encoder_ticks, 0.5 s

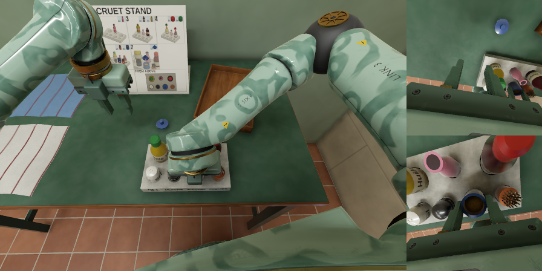R joints 96 16 -112 127 -145 97 -80, 339 -49 866, 20 -5 -98, -24 -97 0, 43. L joints 79 23 -63 92 127 -141 101, 514 111 975, 0 0 -100, -27 -96 0, 42. Torso joints 304. Base. Head -15 56. Camera 148 -18 1327, 54 -14 -83, -26 -97 0
3144,2230,775,3490,403,3150,1138,43,2950,2308,1336,3093,3490,444,3192,42,304,0,0,2048,1877,2685

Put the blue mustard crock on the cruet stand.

3127,2230,760,3480,383,3134,1146,38,2949,2307,1336,3090,3489,443,3190,42,304,0,0,2048,1878,2685
